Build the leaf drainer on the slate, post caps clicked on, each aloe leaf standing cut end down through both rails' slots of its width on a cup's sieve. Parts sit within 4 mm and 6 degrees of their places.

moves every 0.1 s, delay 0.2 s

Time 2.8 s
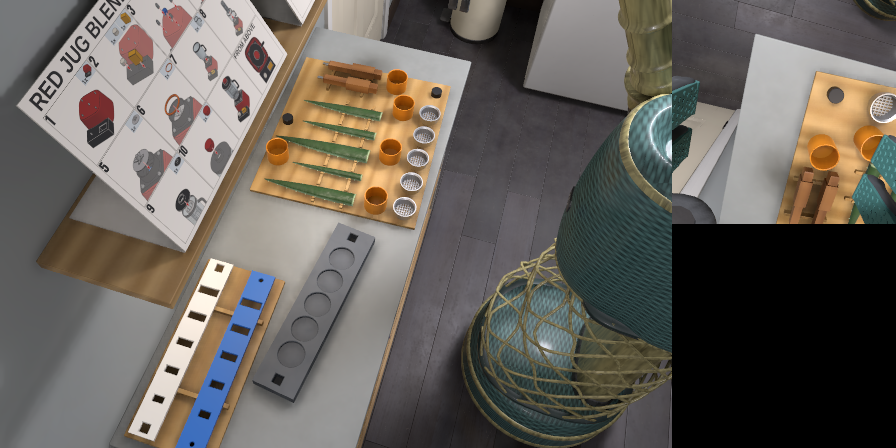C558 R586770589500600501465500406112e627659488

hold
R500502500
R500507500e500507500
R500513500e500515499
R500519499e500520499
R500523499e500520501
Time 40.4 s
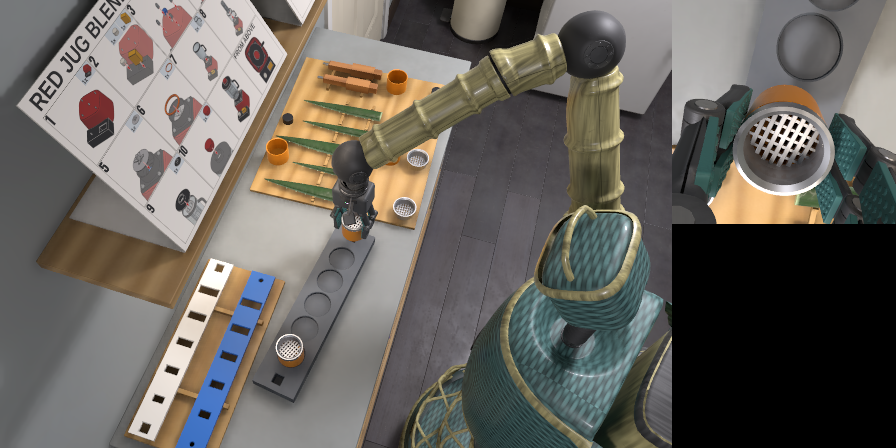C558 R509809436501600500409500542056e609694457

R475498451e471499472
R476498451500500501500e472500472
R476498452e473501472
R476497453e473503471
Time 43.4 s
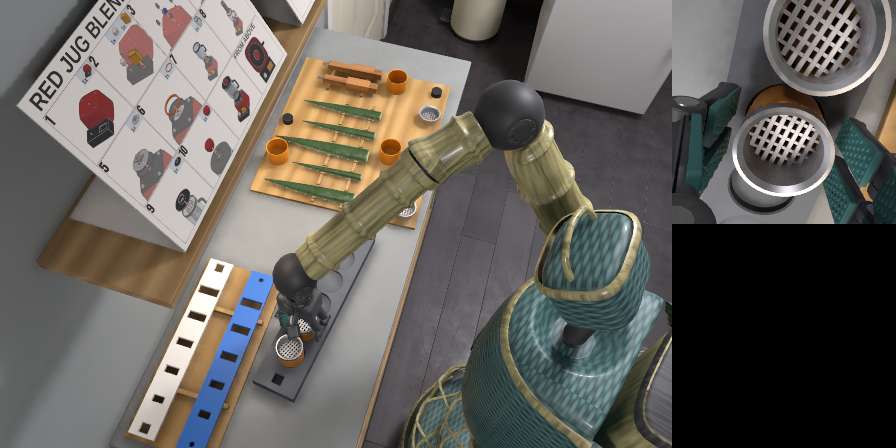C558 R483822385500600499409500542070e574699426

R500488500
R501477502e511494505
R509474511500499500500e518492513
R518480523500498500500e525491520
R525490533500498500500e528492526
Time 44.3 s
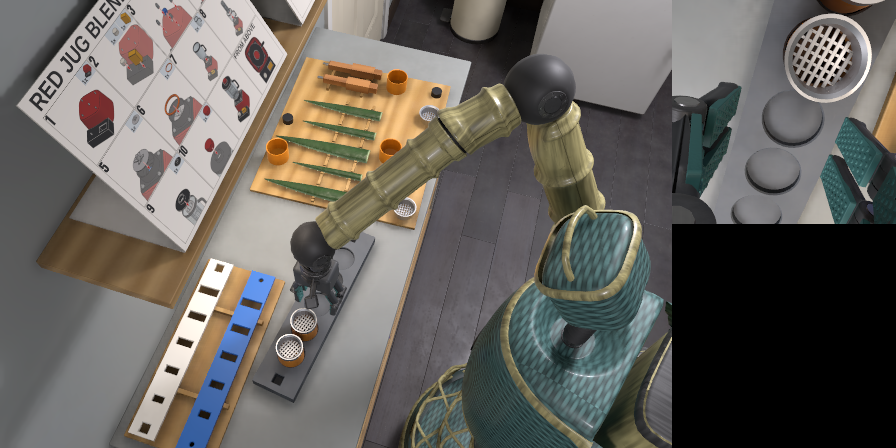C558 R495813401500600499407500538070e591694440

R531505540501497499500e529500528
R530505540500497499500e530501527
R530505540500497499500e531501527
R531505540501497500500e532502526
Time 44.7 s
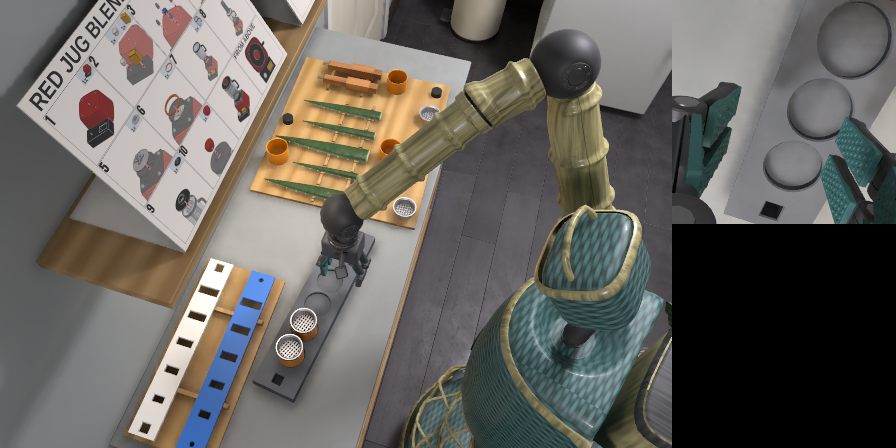C558 R508816418500600500406500533070e605694453

R530505540501497500500e533504526
R530505539500497499500e533506525
R530505539500497499500e534507524
R530504540501496499500e535508524
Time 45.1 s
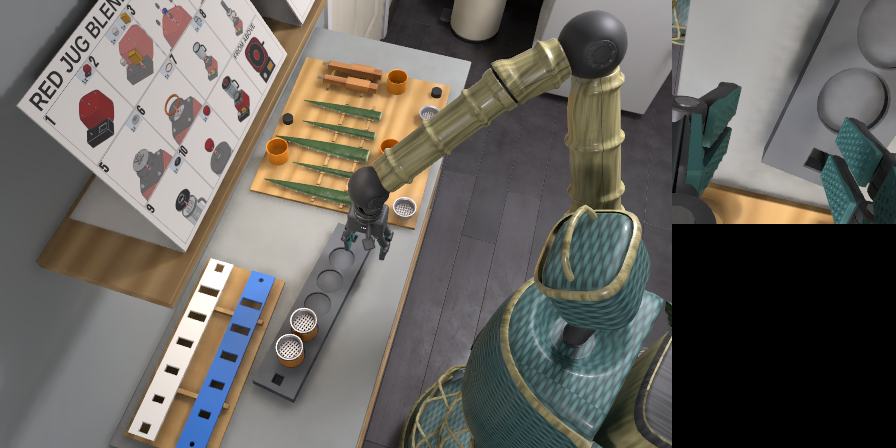C558 R522818436500600499404500529070e620696466

R531504540501496500500e536509523
R529505539501497500500e536510521
R527505536501498499500e533511518
R522503529501498499500e527509514
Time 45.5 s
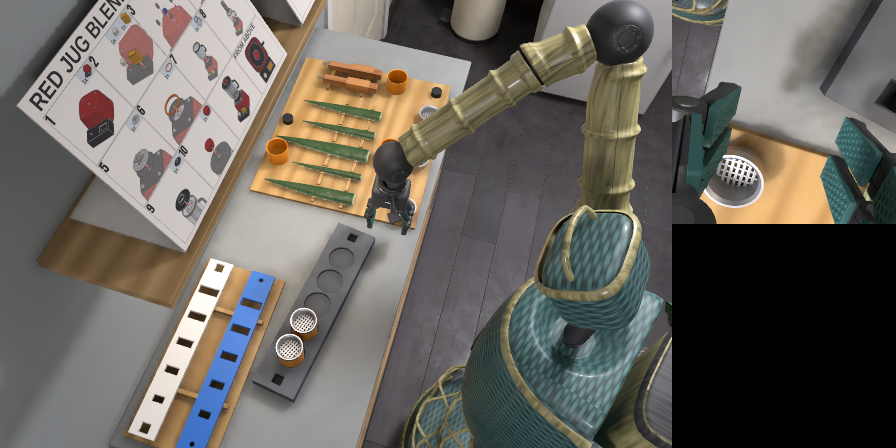C558 R534820451500600499403500524070e633699474

R516502521
R508501511501499499500
hold
hold
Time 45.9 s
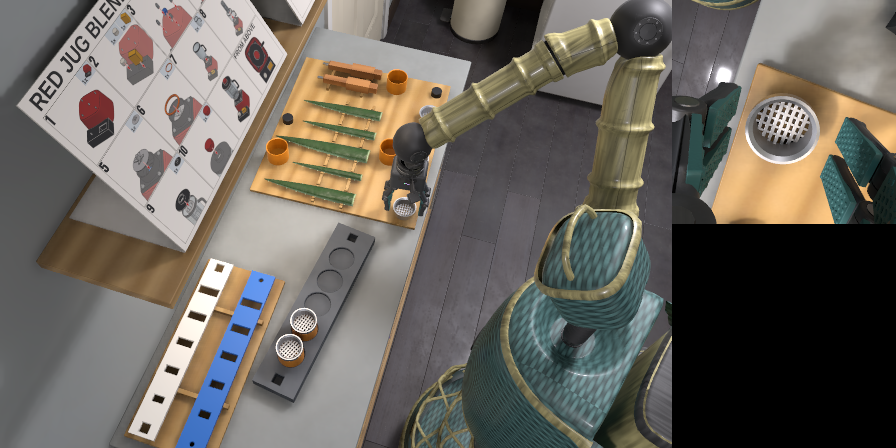C558 R545822465500600500402500521070e646703481

R500499500500500500500
hold
R499501500
R497506499
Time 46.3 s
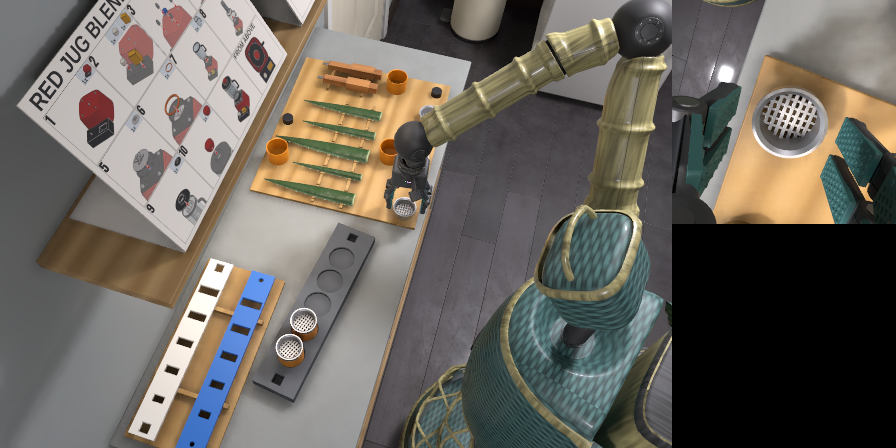C558 R545822465500600500402500520070e646704481

R496510499
R497512499
R499511500
R500506500
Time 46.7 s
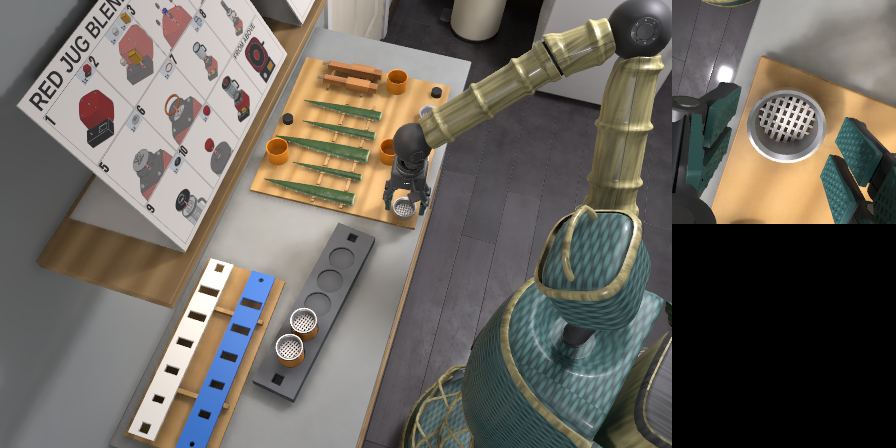C558 R544825465500600500402500520070e642703481

hold
hold
R500500499500500500483
hold
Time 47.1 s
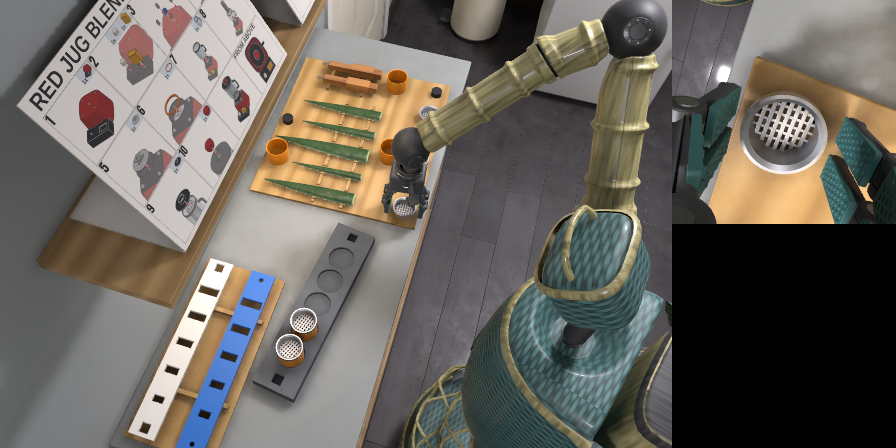C558 R544828465500600500402500520070e641704481

hold
R500500500500500500495
hold
hold
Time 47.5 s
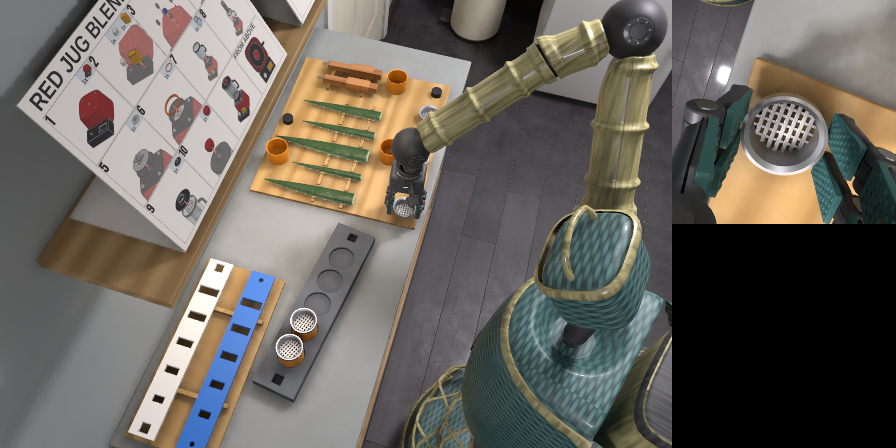C558 R544828465500600500402500520056e641704481

R499487500e508500500
R497474501e514499498
R490469505500501500500e508498498
R478471510e495499499
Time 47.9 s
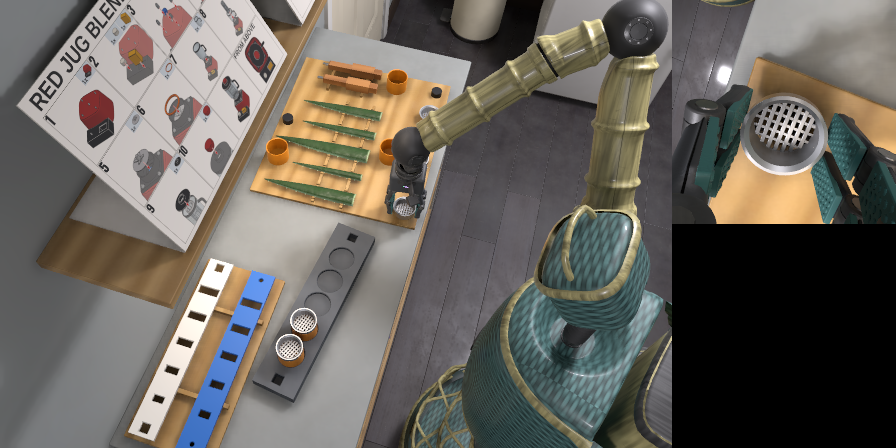C558 R543824465500600500402500520056e645703481

R465483518500502500500e478501501
R457495523500502500500e464504504
R453500524500502500500e459507506
R453501524501503500500e459508505
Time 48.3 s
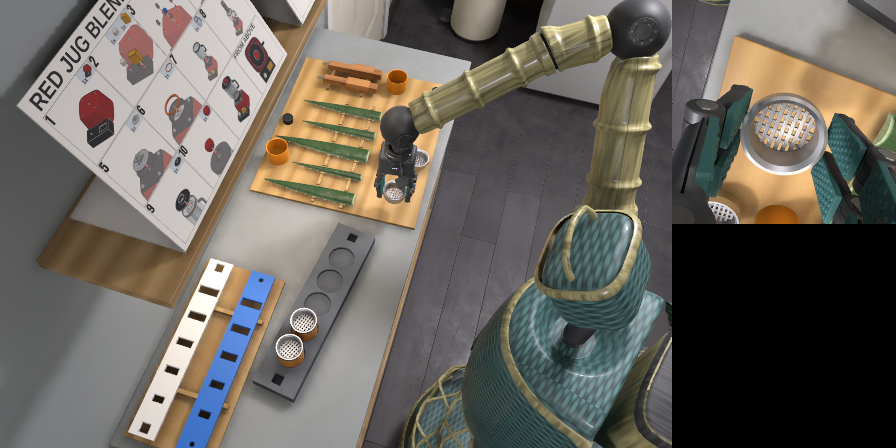C558 R532814471500600500403500523056e636704482

R454501524501503501500e461509505
R454501524e461511504
R454501524500502501500e461512503
R453501524e460514503
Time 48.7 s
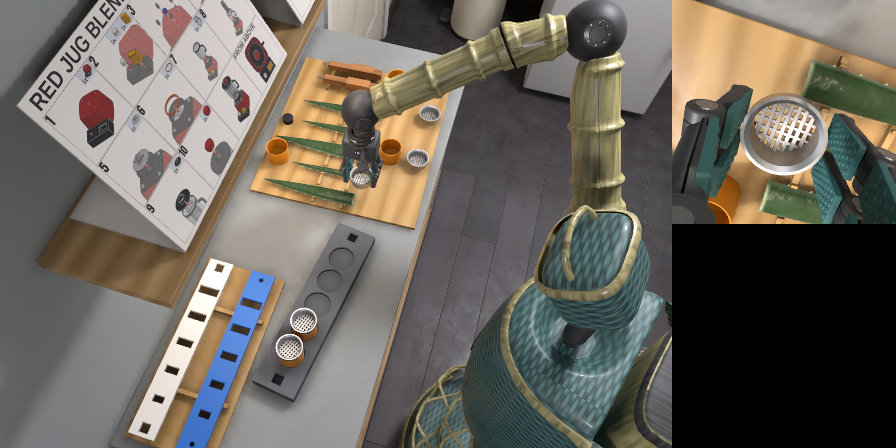C558 R512814482501600500404501526056e618708485

R453501524501502501500e460515502
R454501524501503501500e461517501
R453500524501503501500e460519501
R454500524501502501500e461521501
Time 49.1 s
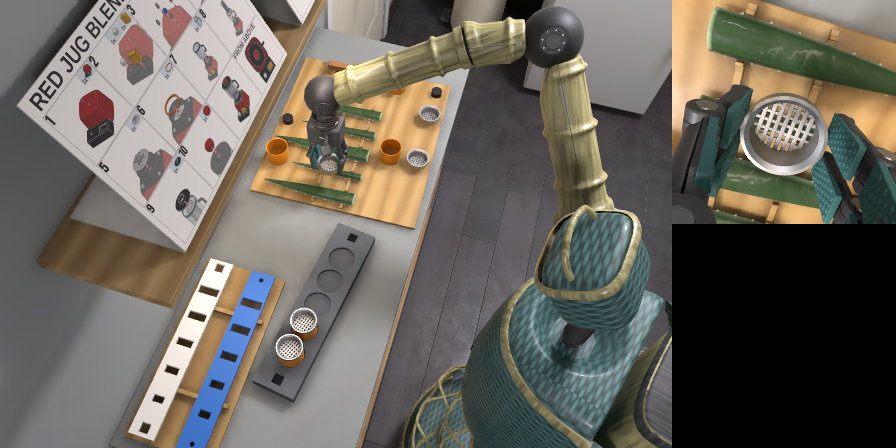C558 R491814494501600499404501530056e600715486

R455501524501502501500e461522499
R458501522501502501500e462523498
R466501518501502501500
R475501513
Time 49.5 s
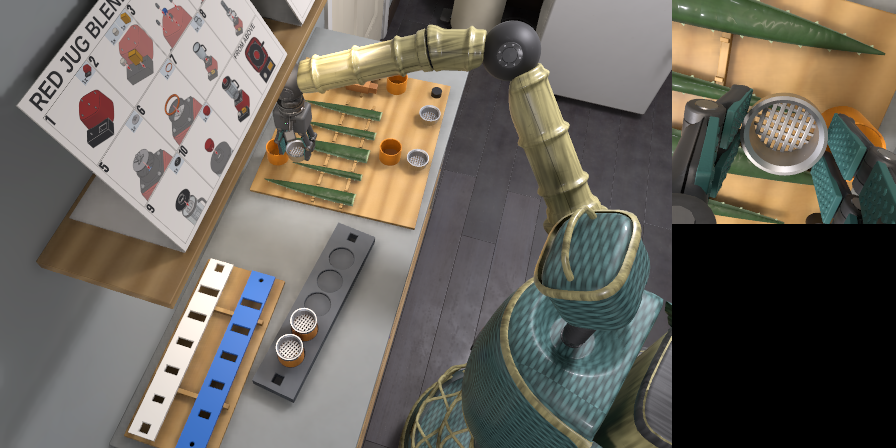C558 R472814505501600500406501533056e583726486

R487499506
hold
R500499499
R500500500
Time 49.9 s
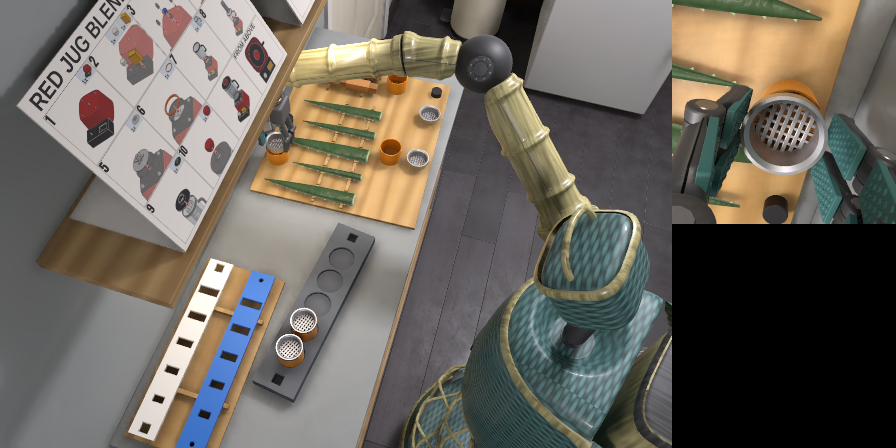C558 R463814510500600500406500534056e576729485

hold
hold
R500506502
R499513504
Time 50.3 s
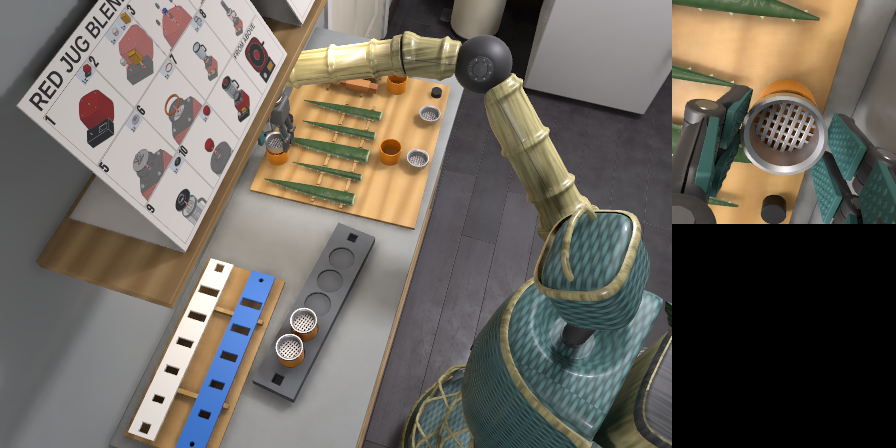C558 R463814510500600500406500534056e576729485

R499516504
R500514501
R500507499500501500500
R500503499
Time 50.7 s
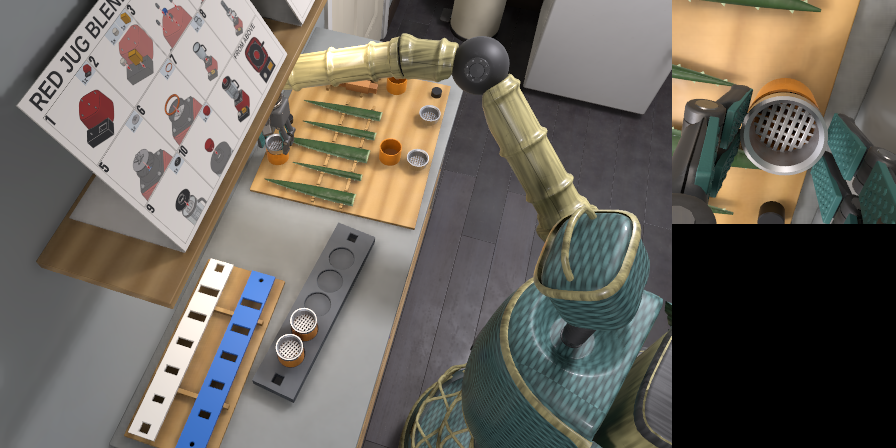C558 R462820511500600500406500534056e575731486

hold
hold
R500496500e502501503
R500488500
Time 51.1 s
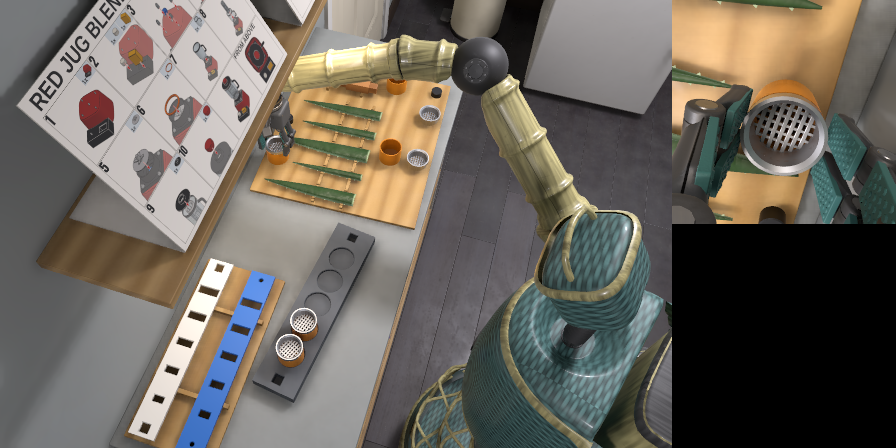C558 R463820511500600500406500535056e575731486

R500483500
R500483498
R499491499
R500498500
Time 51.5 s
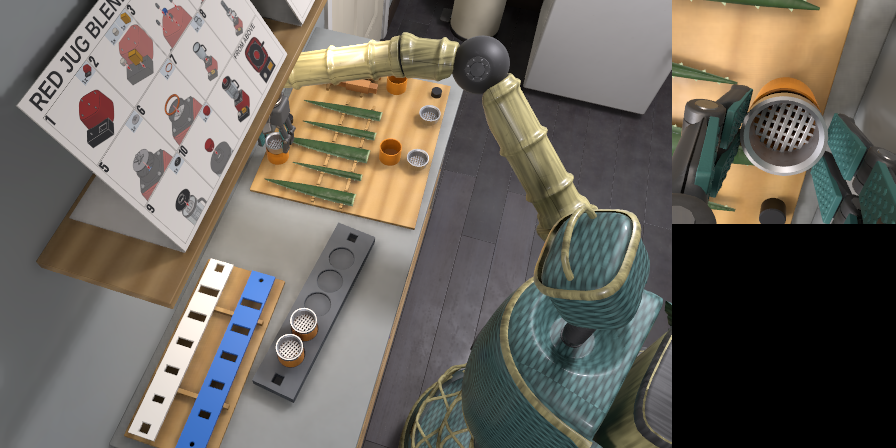C558 R463815511500600500406500535056e576730486

hold
hold
hold
hold
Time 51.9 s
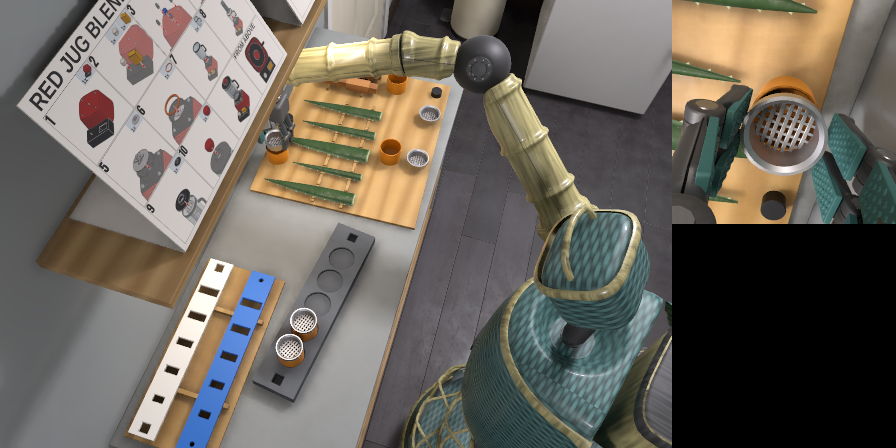C558 R463814511500600500406500535056e576730485

R500507501
R499514501
R499517501
R500514500
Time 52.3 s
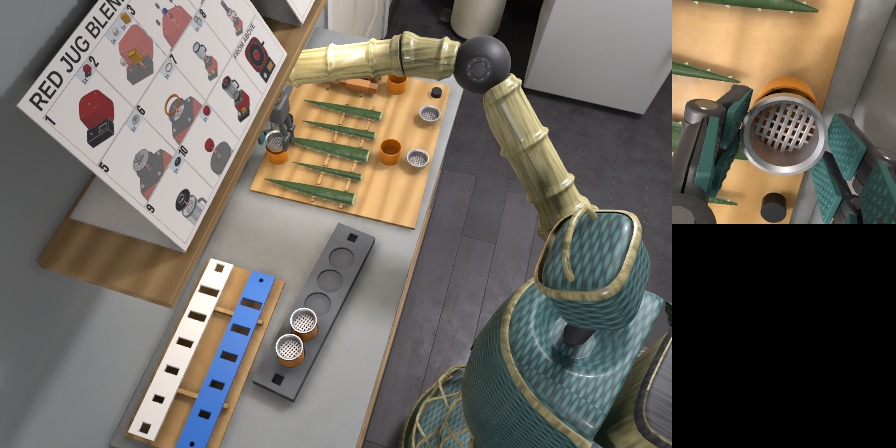C558 R462817511500600500406500535056e575731486

R501507500
hold
R500503500
hold
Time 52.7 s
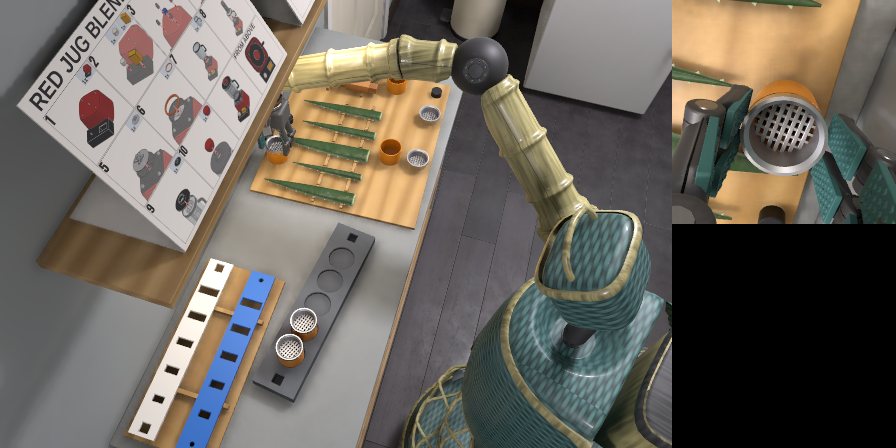C558 R462820511500600500406500535056e575732486

R500503500500500500510
R500503500500500500509
hold
hold
R500500499
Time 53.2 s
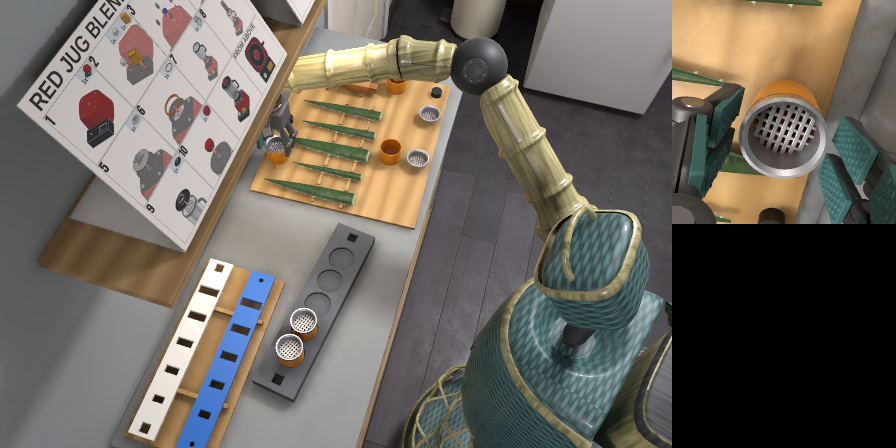C558 R462821512500600500406500535065e575732486

R500507499e499504504
R500513500
R500510500
hold
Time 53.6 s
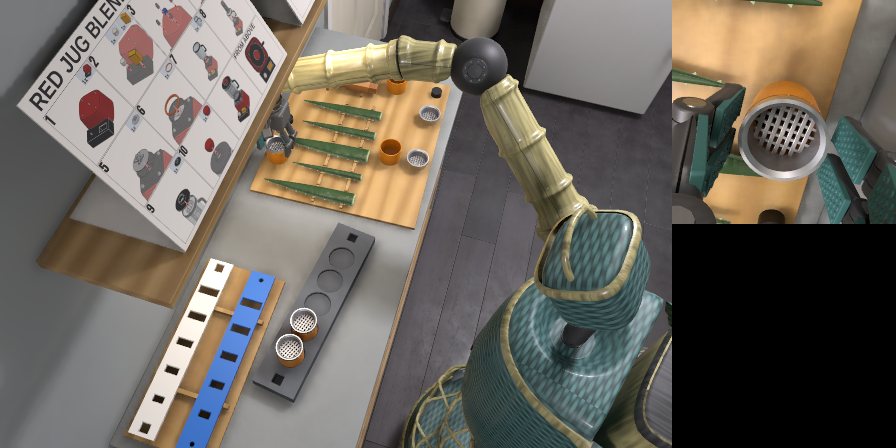C558 R462823511500600500406500535065e575733488

hold
R500499500500500500488
hold
hold
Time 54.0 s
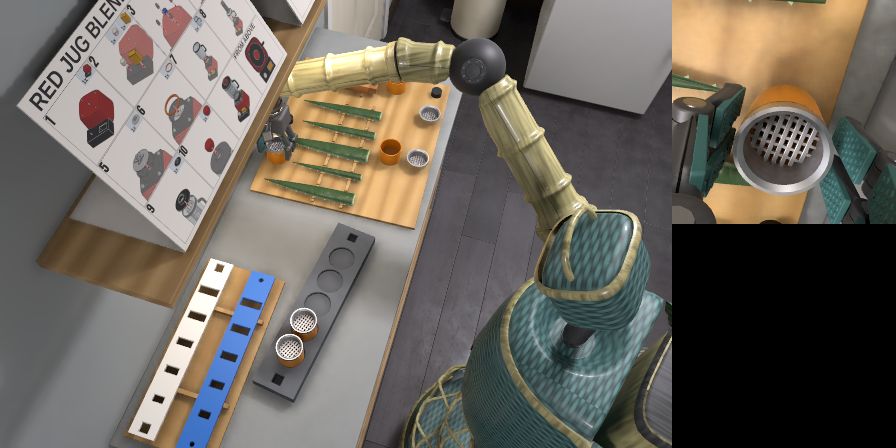C558 R462825511500600500406500535065e574733488

hold
hold
R500500499500500500495
hold
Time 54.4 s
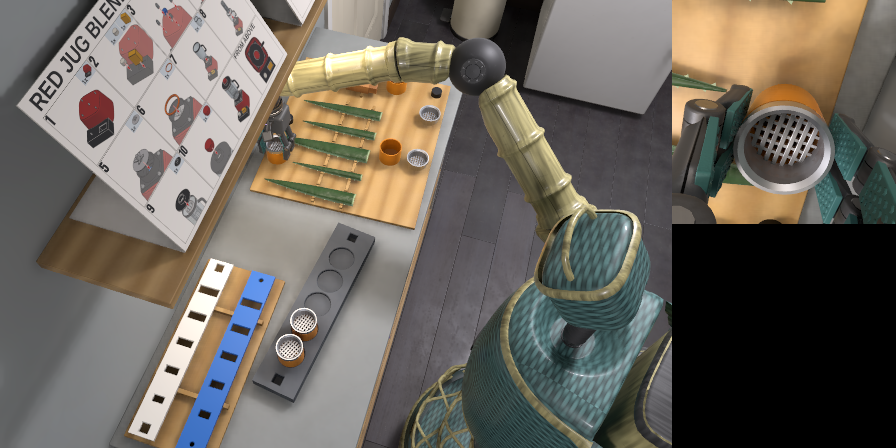C558 R462825511500600500406500535056e574733488

hold
R500500500
R500498500
R500487500
R501475498
R503467488e508486493
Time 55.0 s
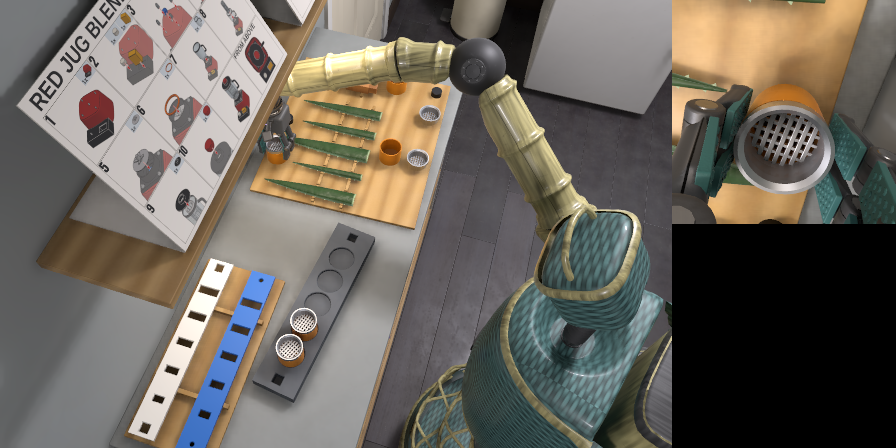C558 R462824511500600500406500535056e574733488

R505466477e511482490
R509478465e512478487
R512491454e512478485
R513497449e511479484
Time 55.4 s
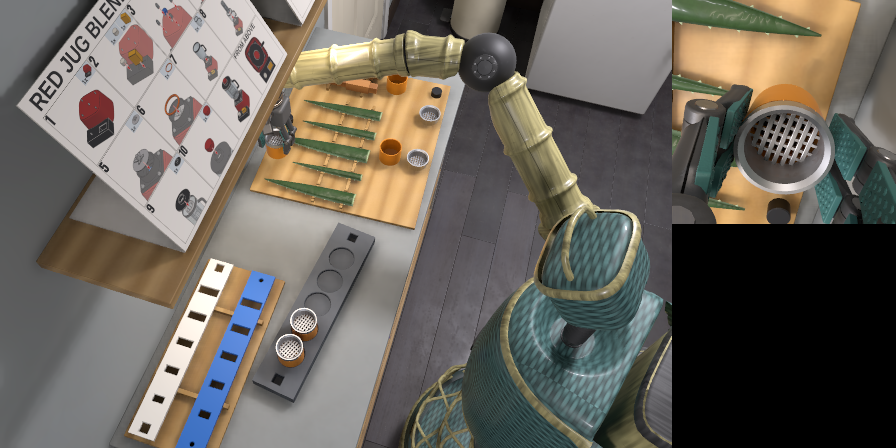C558 R465810502500600500406500535056e579725483

R513497449e509480484
R513497450e508481483
R513498450e507482482
R513498449e507483482
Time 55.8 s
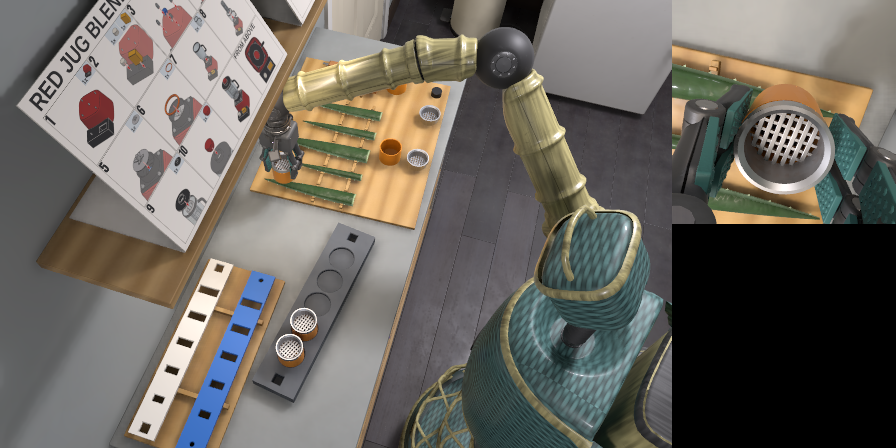C558 R470809479500600501406499535056e584715475

R513497449e506484481
R513497450e505485480
R513497450500500499500e504486479
R513498450e503486479
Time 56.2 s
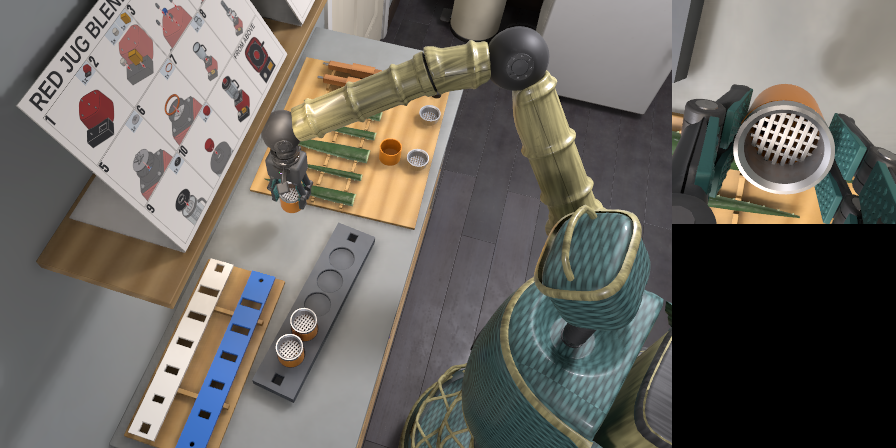C558 R475809459500600500406499535056e586709468

R512498449e503487478
R512497449e503487477
R513497449e503488476
R513497450e503488476
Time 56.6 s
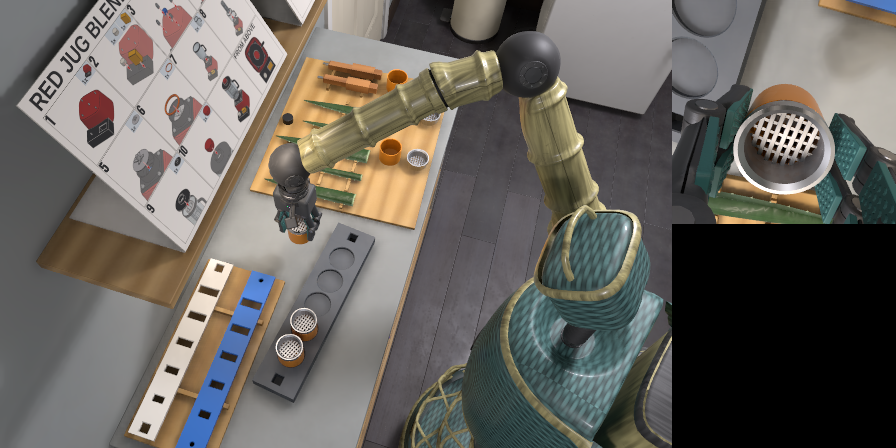C558 R481808434500600501406500535056e588701455

R513498450e502490476
R513498450e501490476
R512499451e500492476
R509509463e496496481
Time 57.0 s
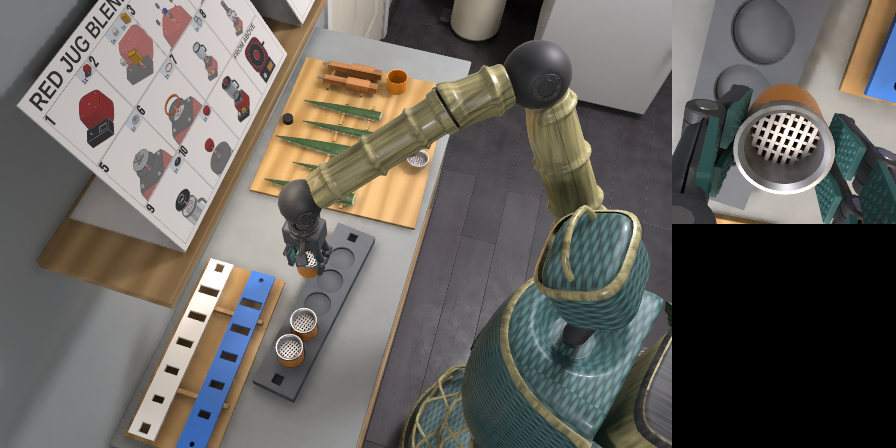C558 R487807412500600501406500535056e588696444

R506521478e490501488
R502525491e488504496
R500523497e489505499
R500514499e494504500
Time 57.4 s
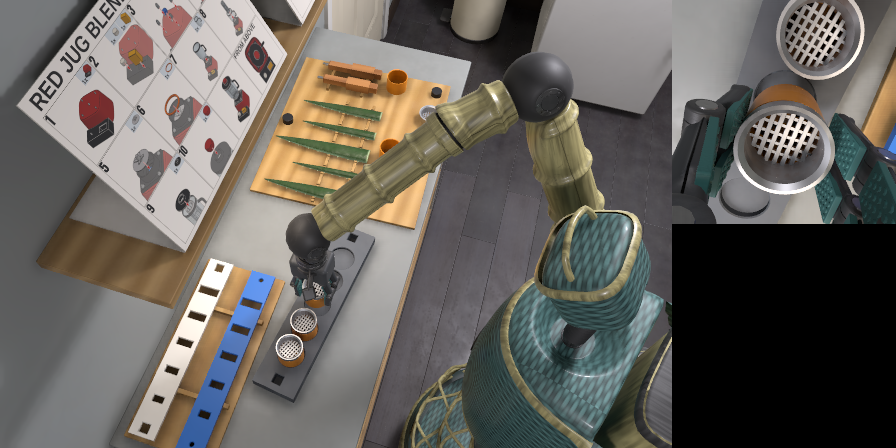C558 R489814400501600500406501535056e585696437

Re499501500
hold
hold
R500505501
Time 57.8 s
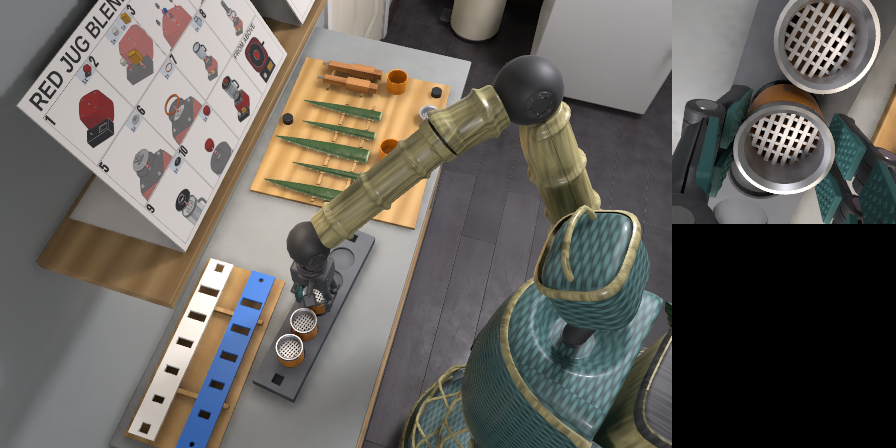C558 R490818400500600500406501535056e583697437

R500510501
R500511500
R500508500
R500505500
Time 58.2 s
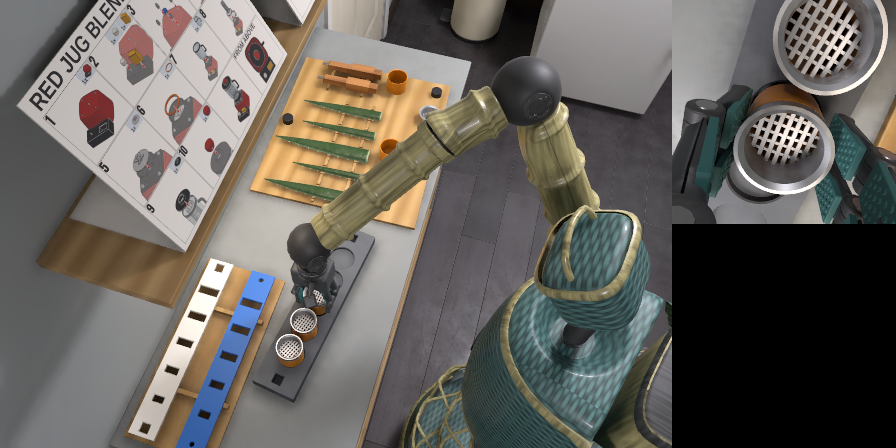C558 R489821400501600500406501535056e582698437

hold
hold
R500500500500500500514
hold
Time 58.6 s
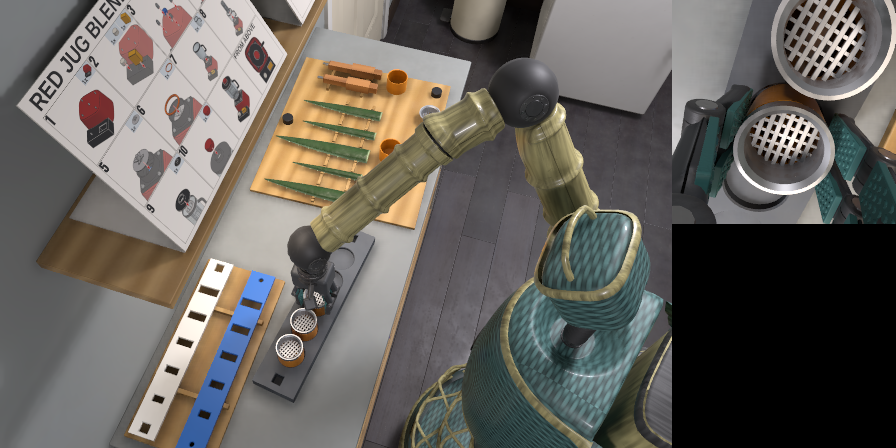C558 R489822400501600500406501535056e581698436

hold
hold
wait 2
R500487500e507497503
R502474502e515494506
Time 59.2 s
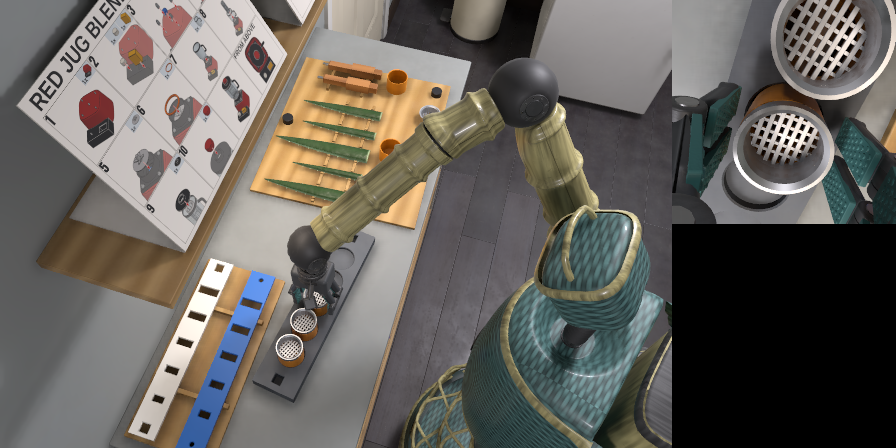C558 R489822400501600500406501535070e581698436

R510472515500495500500e523493517
R518479530500490500500e529495530
R524490540500488500500e531500539
R528499544500486500500e531504542
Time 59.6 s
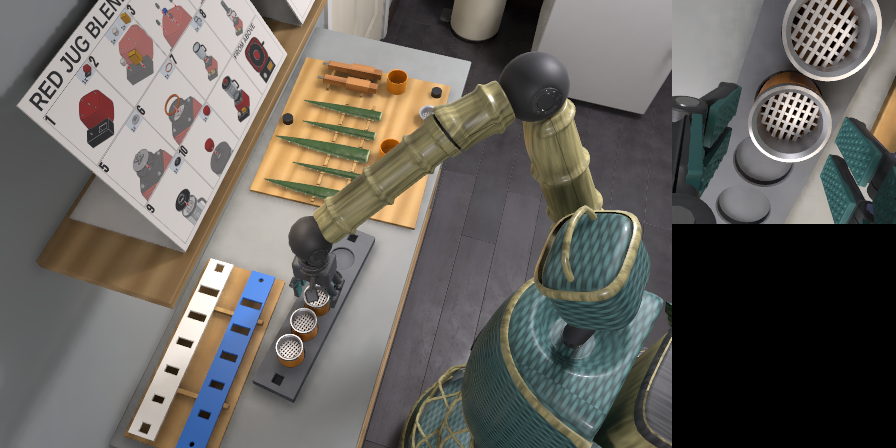C558 R492813405500600500404500530070e590695444

R529502545500485500500e532506542
R529502546500486499500e533507541
R529502547500486499500e534510541
R529502547500485499500e536512540
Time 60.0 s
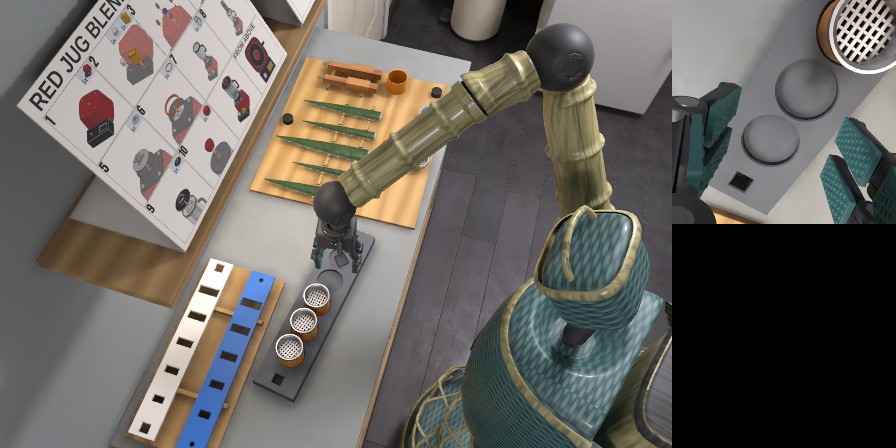C558 R505812424499600500400499509070e605698463

R529502546500485499500e537514539
R529502546500486499500e538516537
R529502546500486500500e540518535
R529501547500485500500e541520533
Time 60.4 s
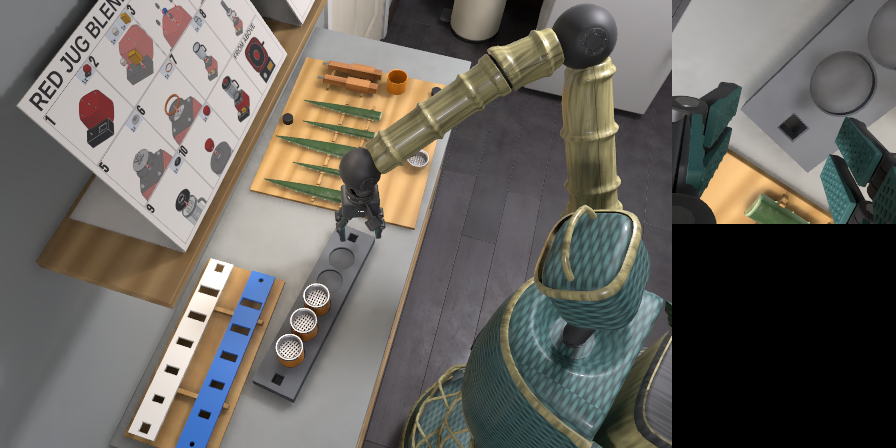C558 R518813444500600500401500486070e622704480

R529501546500485499500e540522531
R529502546500485499500e540524529
R528502546500486499500e541525526
R529501546501486499500e541526524
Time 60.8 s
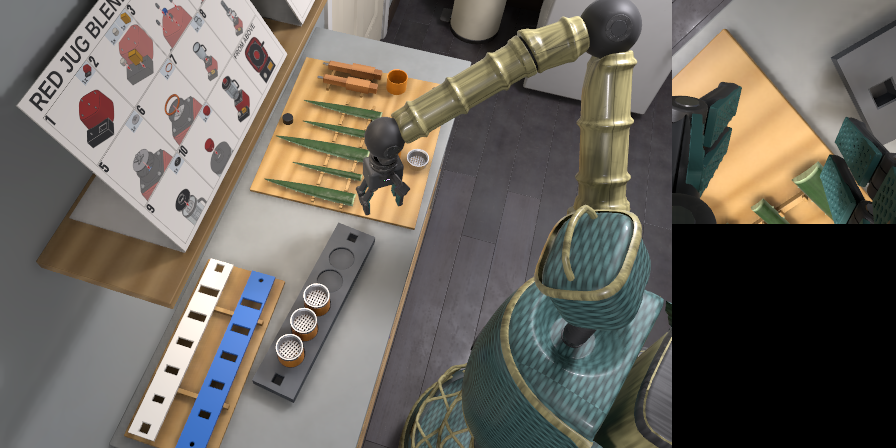C558 R531814465500600499407499464070e642715495

R529501546501485500500e541528522
R528502546500485500500e540529519
R528502545500486499500e538530517
R527501543500487499500e535528514
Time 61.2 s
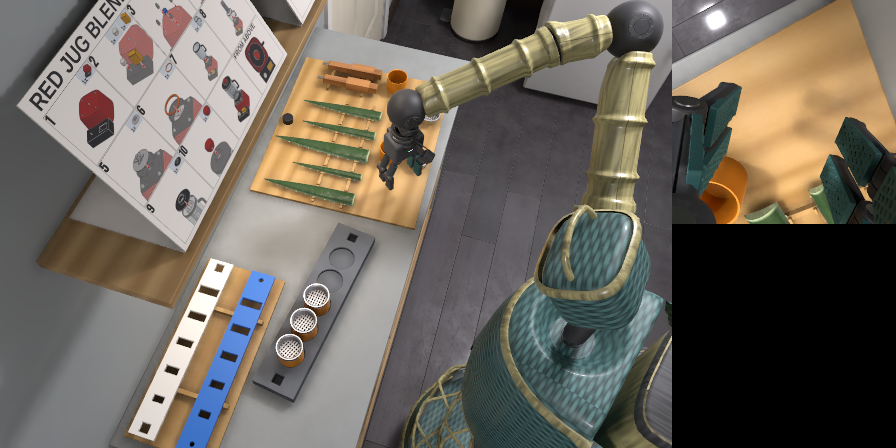C558 R543814483499600500415499447070e656724503

R521500535501489500500e528523510
R515500524501492500500
R507500512501496499500
R502499504
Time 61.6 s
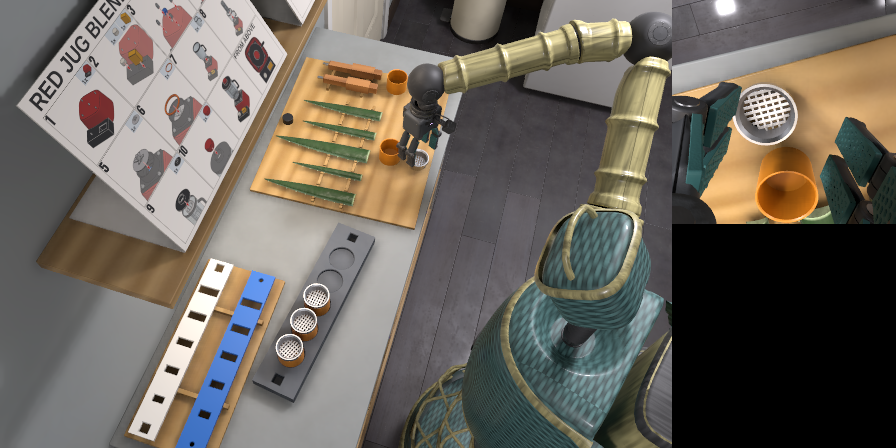C558 R555815502499600499428499430070e674739510

hold
hold
hold
hold
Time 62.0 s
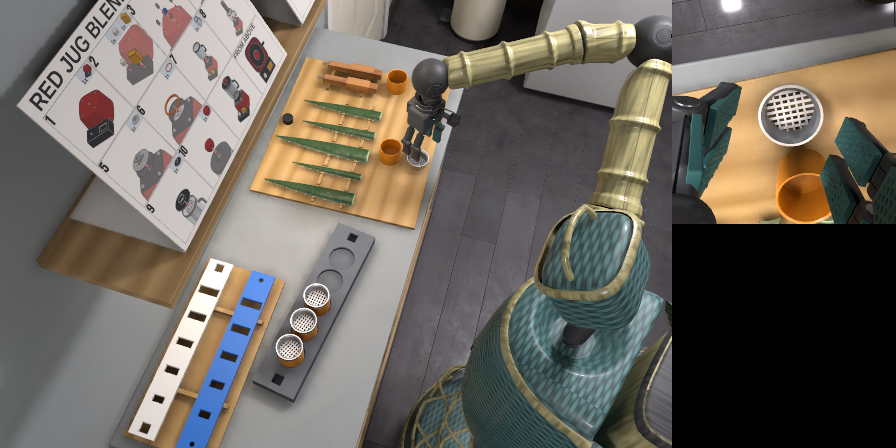C558 R556815504500600500430500429070e674739510

R499499499
R498499499
hold
hold
hold
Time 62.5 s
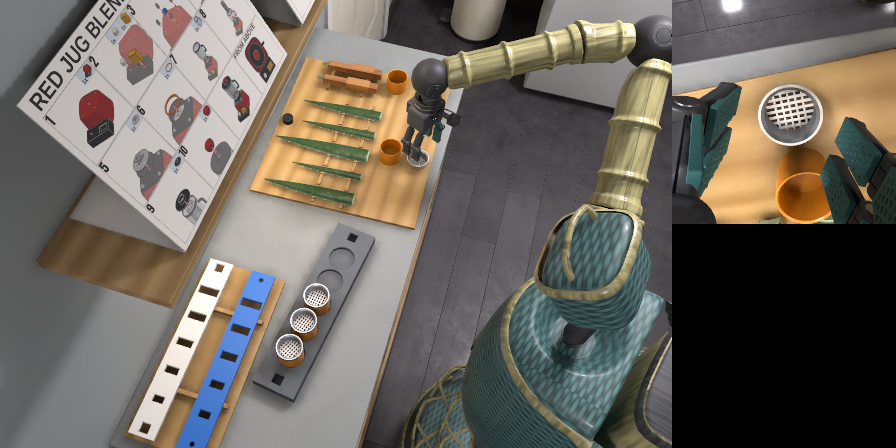C558 R556815504500600500430500429070e674739510

R498512498
R495524497
R497528498e492508507
R500524499
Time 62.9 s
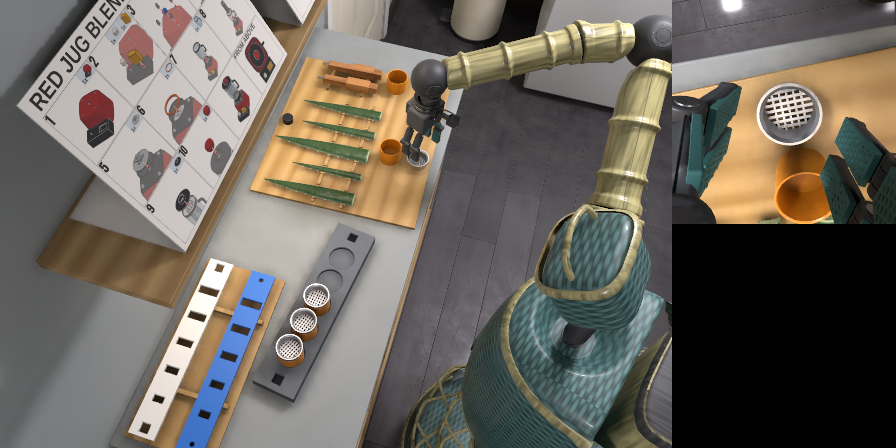C558 R555819504500600500430500429070e671739511

R501514499
hold
hold
R500499500500500500483
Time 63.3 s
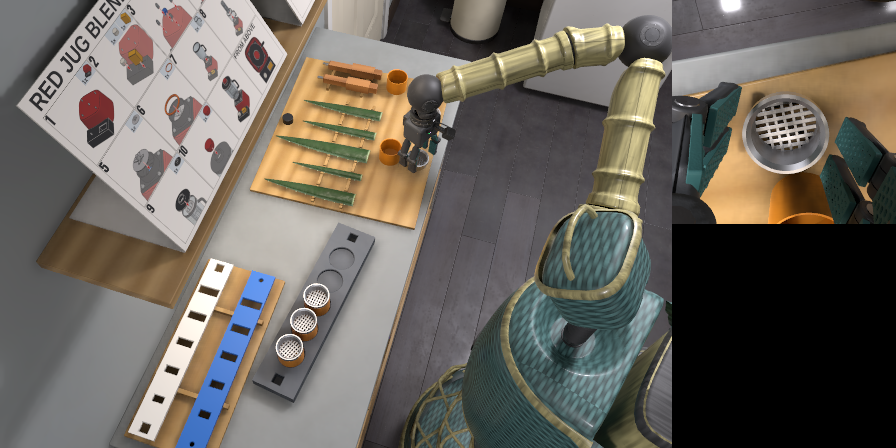C558 R555827504500600500430500429070e670741512

R500500500
hold
hold
hold
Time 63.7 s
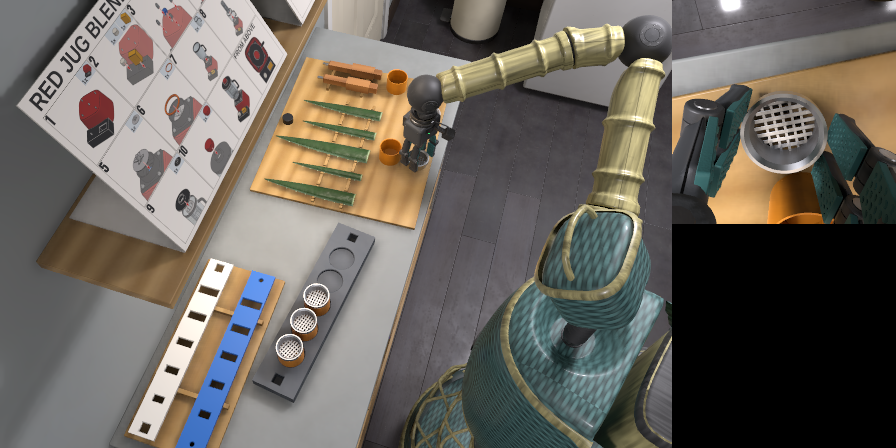C558 R555827504500600500430500429056e670741512

R500500500500500500495
hold
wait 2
R499489499
R498478500
